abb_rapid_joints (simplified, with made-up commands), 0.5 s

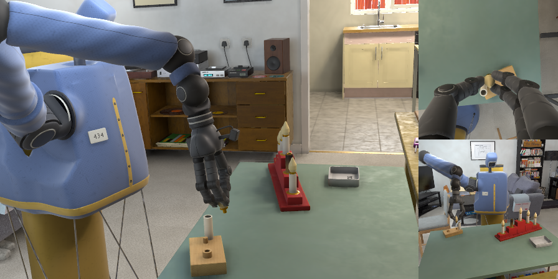R joints 136 38 -125 119 -65 16 -114, 723 -201 153, 23 2 -97, 19 -98 2, 11, tips 0 -18 176, 15 16 178, -15 15 178. Torso joints 464. Camera 1394 -1181 615, -56 79 -26, 82 57 -6
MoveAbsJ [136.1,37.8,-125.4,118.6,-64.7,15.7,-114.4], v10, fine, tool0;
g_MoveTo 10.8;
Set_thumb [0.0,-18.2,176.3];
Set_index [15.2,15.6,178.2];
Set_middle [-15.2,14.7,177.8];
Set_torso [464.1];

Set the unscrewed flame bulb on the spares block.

MoveAbsJ [133.1,39.3,-130.6,109.9,-68.6,25.7,-126.8], v200, fine, tool0;
g_MoveTo 0.0;
Set_thumb [0.0,-11.6,174.2];
Set_index [15.2,9.7,176.4];
Set_middle [-15.2,8.9,175.8];
